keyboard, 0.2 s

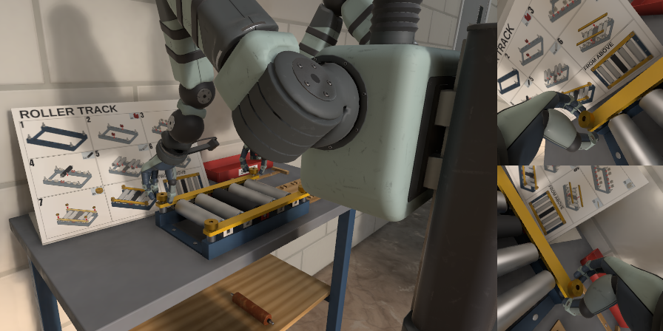R 22 298 935, 1 100 -1, -83 1 55, 37, tips 12 15 104, 20 64 105, 6 64 106, -8 34 55. L -192 300 722, 1 100 -1, 83 -1 -56, 37, tips 13 -14 104, 20 -64 105, 5 -64 105, -8 -33 55. Base. Camera 375, 1 29 96, 100 -2 0

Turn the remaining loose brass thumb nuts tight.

R> q21 x1 L> q21
